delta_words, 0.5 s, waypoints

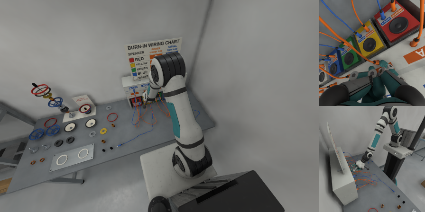R -110 744 681, -19 72 67, -23 -69 68, 49, tips 0 41 57, -14 9 69, 17 23 146, -17 23 146, 11 0 73. Base. Camera 918, 0 80 61, 100 0 0

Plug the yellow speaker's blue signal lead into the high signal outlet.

R right 3 up 7 near 8 close 2t500497523i520489455m499500500r500501500l484505446
